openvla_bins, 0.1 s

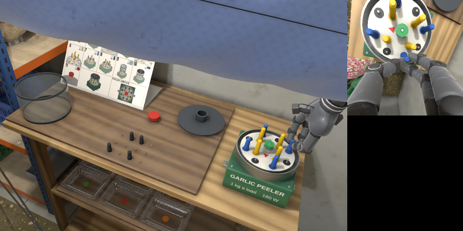R 373 83 873, -15 61 78, 21 -75 63, 0, tips 0 -9 174, 15 15 178, -15 -2 172. Camera 752, 7 -78 -63

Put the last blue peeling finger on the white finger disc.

128 134 133 128 128 128 0 128 128 128 128 128 128 128 128 128
